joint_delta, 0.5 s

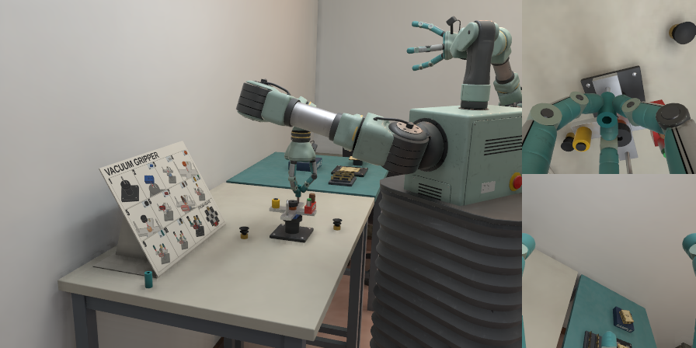R joints 90 59 -19 129 -124 90 -85, 424 -218 561, 82 57 -7, 58 -81 12, 142, tips 0 -82 147, 71 41 147, -71 41 147. L joints 110 41 -111 110 -106 93 -87, 466 199 132, 0 1 -100, -57 -82 -1, 12, tips 0 13 146, 13 -8 146, -12 -7 147. Torso joints 358. Base. Camera -740 1062 538, 83 -50 -24, -51 -86 1

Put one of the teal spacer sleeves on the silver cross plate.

L473499495504481478519488t500490495i486508492m515507492 B500500500
